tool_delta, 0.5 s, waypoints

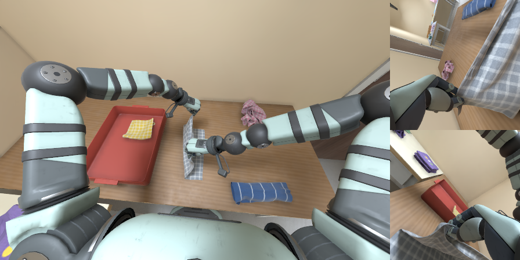R -18 491 219, -27 96 9, -93 -28 23, 0, tips 13 36 105, 23 40 105, 6 39 104, -8 36 47. L -9 490 449, -3 94 34, -100 -4 3, 0, tips 14 -37 104, 24 -43 106, 4 -36 104, -8 -36 47. Base. Head 5 55. Camera 638, 0 82 57, 100 0 0

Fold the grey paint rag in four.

R466494423493498512500t501522490i493489495m498493496r500500501 L454498439498498480500t501480490i493512495m500507496r500500500 B500500500
